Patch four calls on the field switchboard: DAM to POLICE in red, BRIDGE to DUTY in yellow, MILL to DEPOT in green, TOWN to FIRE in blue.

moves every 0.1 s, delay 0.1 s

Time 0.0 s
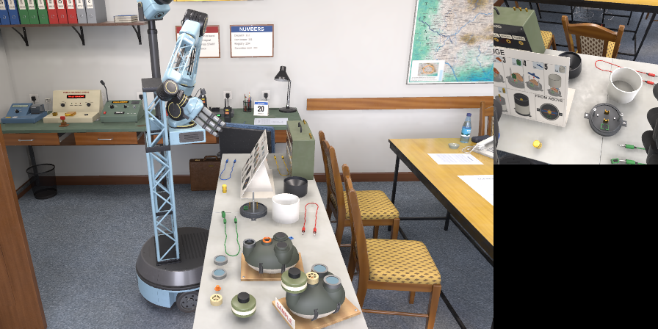C521 R458641758577561519519507402152t500408676i530590678m500590678r470590678e431531833

hold
Ri500503499r500503499
Ri500513494r500513494
Ri500520490r500520490
Ri500528483r500528483
Ri500522485r500522485
Ri500512491r500512491
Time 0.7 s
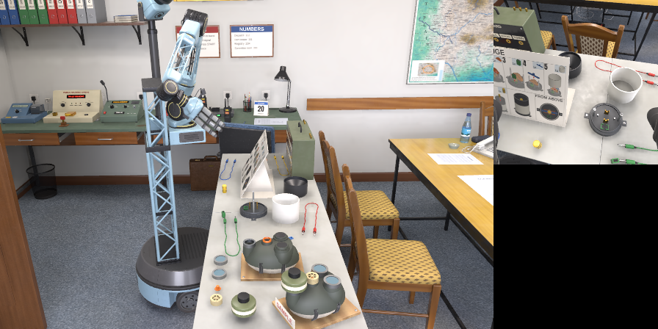C521 R458641758577561519519507402152t500407676i530619662m500590678r470619662e431531833

Ri500506495r500506495
Ri500503497r500503497
hold
R500498501498502502500t500504500m500497500
R500495501495504505500t500507500m500493500
R500492503493506507500t500510500m500490500
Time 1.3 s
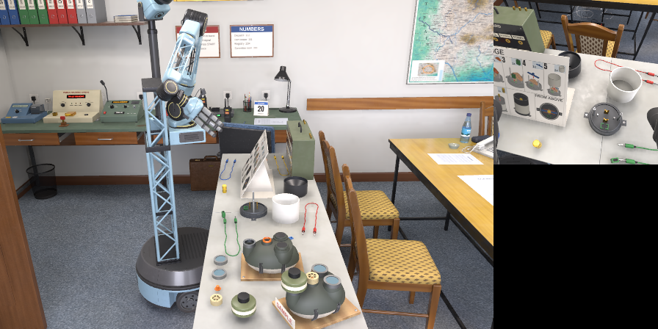C521 R458641757576563517517506402152t500410676i530621660m500588678r470621660e427529838

R500492502493506507500t500510499m500490499
R500494501494505506500t500510499m500490499
R500495501495505506500t500508500m500490500
R500495501495505505500t500507500m500490500
R500495500496503503500t500506500m500489500
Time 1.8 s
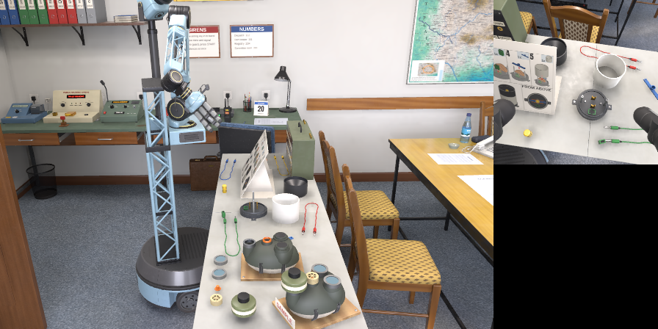C521 R458639758570571504508498400127t500423676i530621660m500573678r470621660e406524851

Rt500507500m500495500
Rt500507500m500495500
Rt500508499m500496500
Rt500499500m500495500
Rt500510501i500501499m500478500r500501499
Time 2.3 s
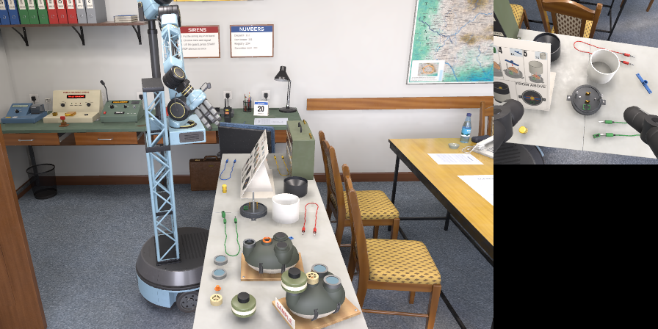C521 R458637758569573500505494400107t500432676i530621660m500563678r470621660e395524854

Rt500499500i500504496m500499500r500504496
R500495501t500503500i500504496m500504500r500504496e500495501
R500487501t500501499e500487501
R500479500i500505496r500505496e498480501
R500474500e494478501
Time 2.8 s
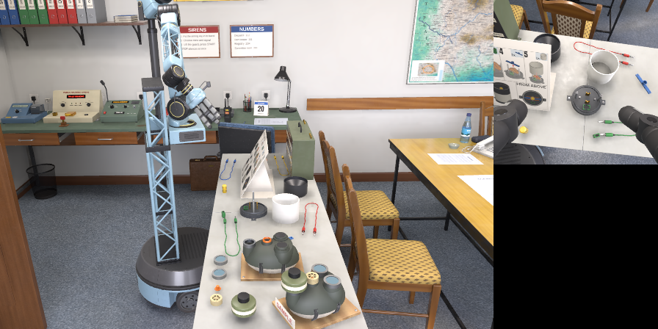C521 R458634758569573499505494400100t500436676i530620661m500559678r470620661e394519854

R500473500e493478502
R500476500e497478501
R500478500e500478500
R500479500e502478500
R500479500e501478500
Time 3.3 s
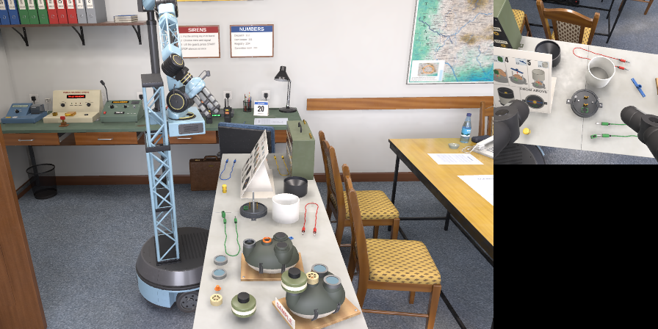C521 R458622758569573500505494400100t500437676i530625657m500560678r470625657e392510854

R500479500e501478500
R500479500e501478500
R500481500e504478499
R500487501e510480497
hold
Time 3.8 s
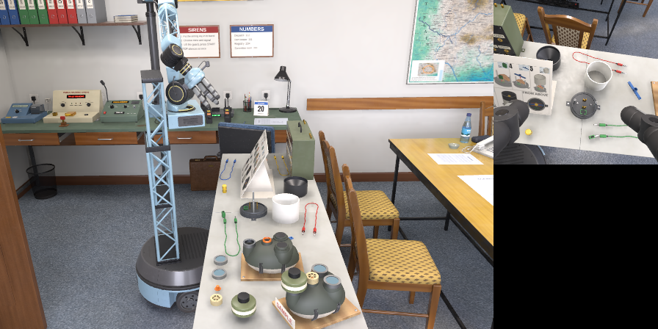C521 R458611758569573500505494400100t500437676i530625657m500560678r470625657e393499854

hold
hold
R499498500
hold
R503502500
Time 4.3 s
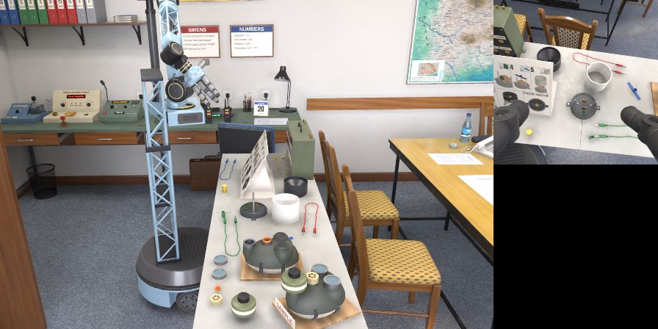C521 R458610758569573500505494400100t500437676i530625657m500560678r470625657e395496854

R510511502499497499500
R518521504498494498500
R526529505497493498500e560504480
R530534507496492497500e559508477
R530537510495490497500e557512475
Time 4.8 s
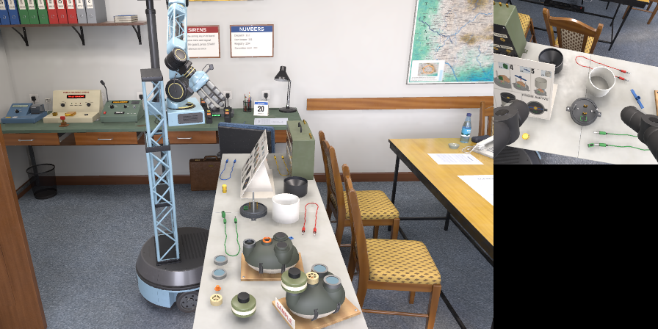C521 R465617759570572502512492401100t500437676i530625657m500560678r470625657e412497849

R536541514493489497500
R543544518490488498500
R545543525487487500500
R544539531484487502500
R544533539481487504500
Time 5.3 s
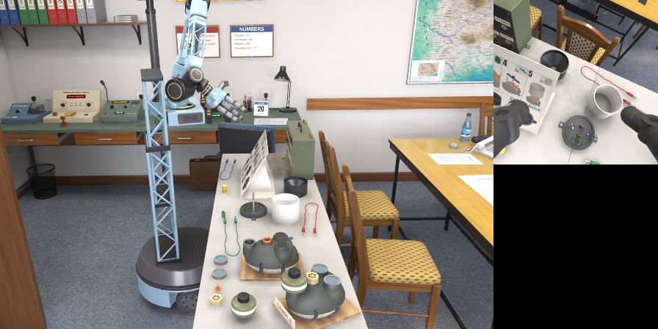C521 R484638768571570507532477408100t500437676i530625657m500560678r470625657e438504839

R544528545480485506500
R542522550481483507500
R540518552483481507500e503497529
R537514555485479507500e501497528
R533511558486477507500e498497525
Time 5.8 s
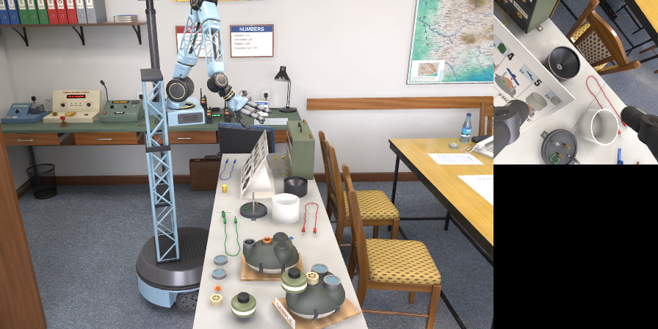C521 R506653790563578502558454432100t500437676i530625657m500560678r470625657e442504850

R528508561488475506500e495497522
R523507563490474505500e496498519
R517506564492473505500e497498517
R511506565494473504500
R504506565497472504500
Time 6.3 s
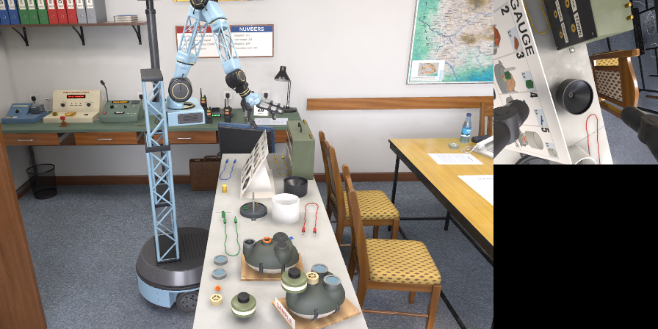C521 R519658822552585510584452475100t500437676i530625657m500560678r470625657e441502861

R497506565499472504500
R491506564501472505500
R486507564503472505500
R483507562506472505500
R481508559508472506500
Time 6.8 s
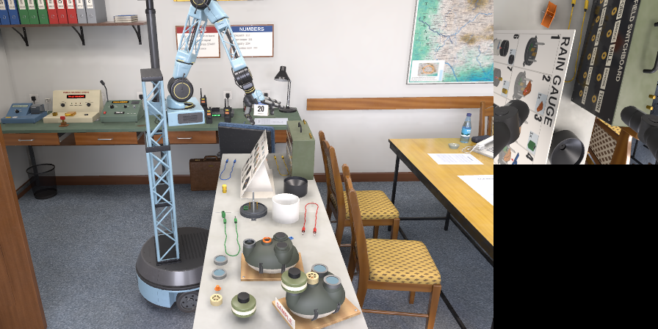C521 R517661856535589529588458521100t500437676i530625657m500560678r470625657e440502867

R483507550509476505500e520508512
R486506539509481504500
R491503523506489503500
R496501508
hold
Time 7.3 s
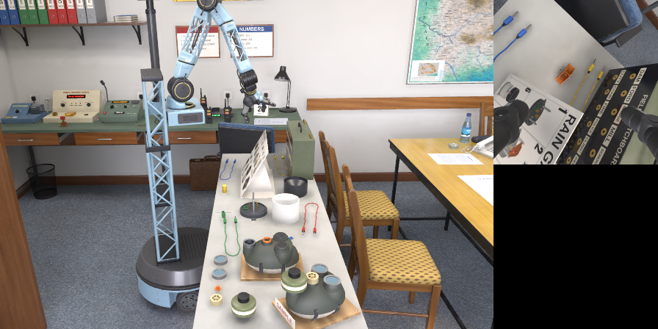C521 R508665880513586549578461549100t500437676i530625657m500560678r470625657e447505872

hold
R501500500501500500500
hold
R503500494499502499500t500504500m500497500
R512500480495508495500t500507500m500494500
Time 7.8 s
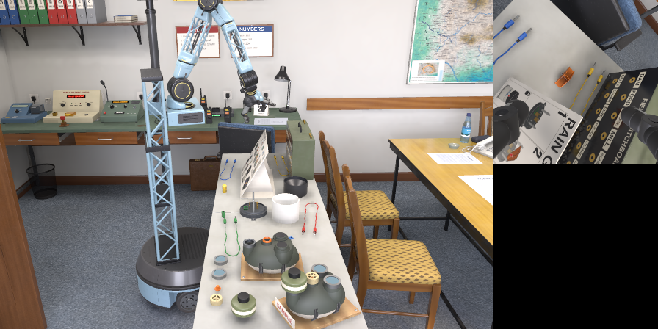C521 R508665880513586550578460548100t500437676i530625657m500560678r470625657e448505872

R521500465491515492500t500510500m500491500
R527500453489519489500t500510500m500489500
R529501447489521489500m500488495
R528503442490522492500t500506500m500488490e507503497
R524505445492521497500t500507495m500489486
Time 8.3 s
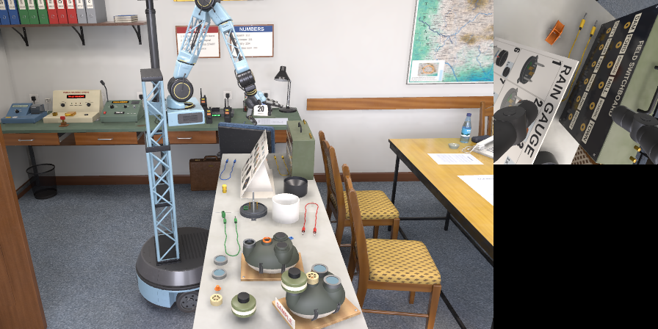C521 R521665859538588529583454531073t500448676i530625657m500545675r470625657e447505869

R518505455494516504500t500509490m500490487e517508506
R513505465496511510500t500511485m500491491e521511516
R510505469497509512500t500511486m500490496e527515526
R510505472497509514500t500509491m500497499e532519530
R508506477496507517500t500506496m500497500e536523533
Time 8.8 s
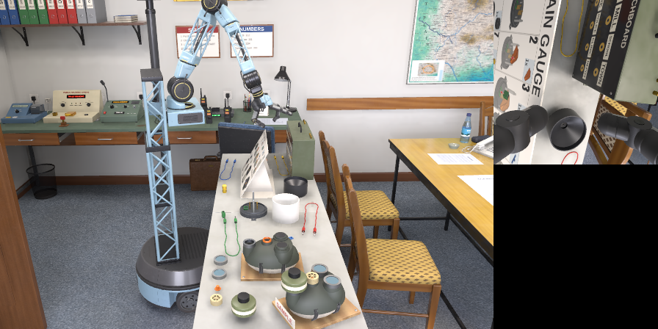C521 R529667839534593515592464515045t500462662i530625657m500530660r470625657e456509874

R506507481496505520500t500504499m500497500e538527529
R505508483497504522500t500504500e538529520
R504510484497504523500t500504501e541532511
R502516485496504528500t500496503i500498502m500494498r500498502e547538505
R500522488495504532500t500502501i500499500m500499500r500499500e553545497
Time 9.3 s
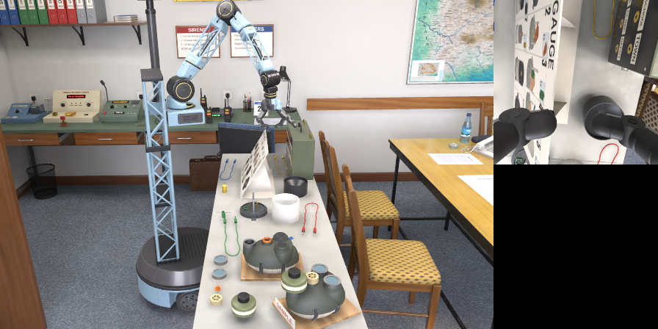C521 R531672828496600507600503506032t500470658i530625657m500526660r470625657e480527886

R495530494495503532500m500501500e552548491
R489536501497501528500i500501499r500501499e545545488
R485536508498500519500t500502499i500503497r500503497e532536493
R485532512499500510500i500503497r500503497
R486525513499500504500i500504496r500504496
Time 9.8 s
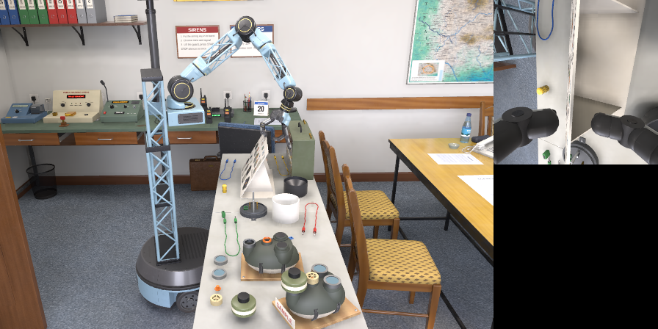C521 R526688828452588501588548501031t500472658i530621660m500525660r470621660e500547884

R488519511i500503497r500503497
R493512507500500500500i500503497r500503497
R498505503
Ri500503497r500503497
Ri500503497r500503497
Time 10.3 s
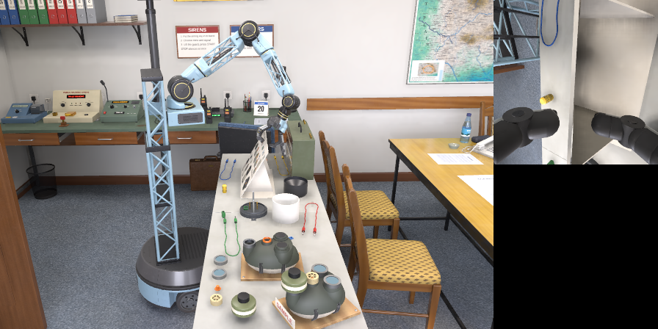C521 R522695831450587500587550500030t500472658i530619662m500526660r470619662e501549885

Ri500506494r500506494
R499499500t500504500m500496500
R498499500t500505500
R498499500m500495500
R498499499t500504500m500495500
R498499499t500503500m500495500
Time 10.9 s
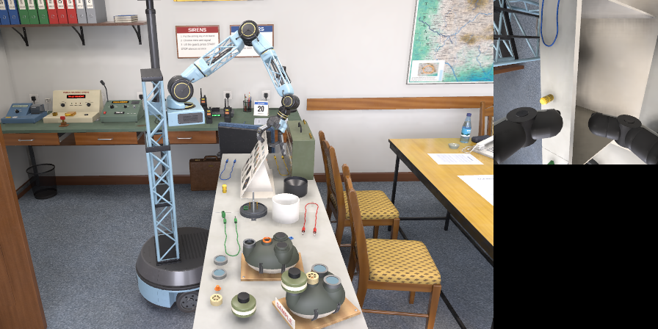C521 R522695832450587500587550500023t500476658i530619662m500522660r470619662e501549885

R497499500t500503500m500495500
R498499500t500503500m500495501
Rt500504500m500495501
Rt500504500m500495500
Rt500504499m500494499
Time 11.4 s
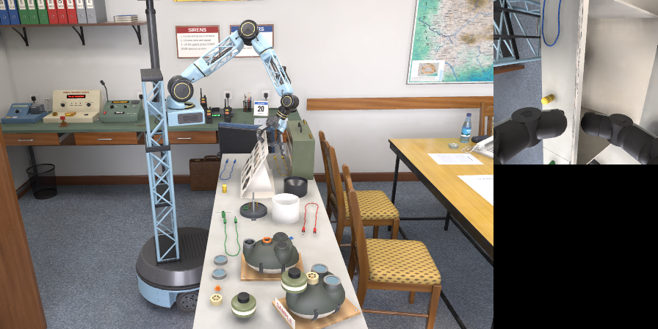C521 R521694831450587500587550500012t500480658i530619662m500515661r470619662e501548885

Rt500505499m500494499
Rm500499500
R492495500500500497500t500504500m500501500
R481487500500500492500t500504500
R472477500500500489500t500504500e466460504
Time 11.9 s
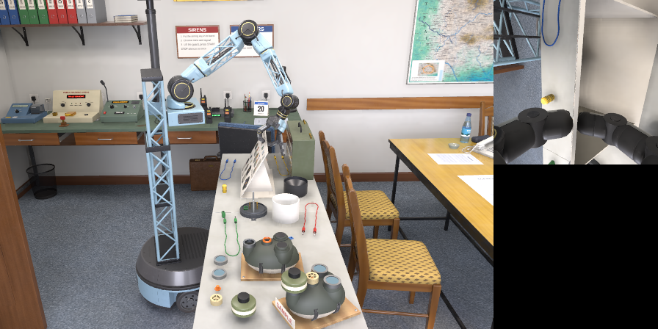C521 R520694831451587500587549500002t500485658i530619662m500511660r470619662e500547885

R467470499500500488500t500505500e459456504
R469479496t500501499i500505495m500495498r500505495e467466500
R472496491500500499500t500503497i500502498m500489494r500502498e488488495
R486513491500500505500t500506494i500498501m500484490r500498501
R506521495500500509500t500507495i500495504r500495504
